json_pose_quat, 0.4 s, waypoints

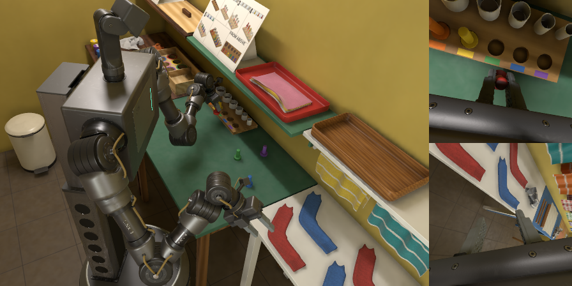R 549 -251 270, 69 -6 -72, 72 -6 69, 50. L 324 616 87, 33 25 -91, 61 -79 0, 17. Base. Camera 435 -893 1155, -6 75 -66, 99 12 5
{"right": {"position": [0.549, -0.251, 0.270], "rotation": [0.276, 0.685, 0.626, 0.252], "gripper": 0.050}, "left": {"position": [0.324, 0.616, 0.087], "rotation": [0.067, -0.924, -0.316, -0.204], "gripper": 0.017}, "base": [0.000, 0.000, 0.000]}

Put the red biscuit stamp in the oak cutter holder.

{"left": {"position": [0.242, 0.757, 0.083], "rotation": [0.087, -0.889, -0.405, -0.196], "gripper": 0.014}}
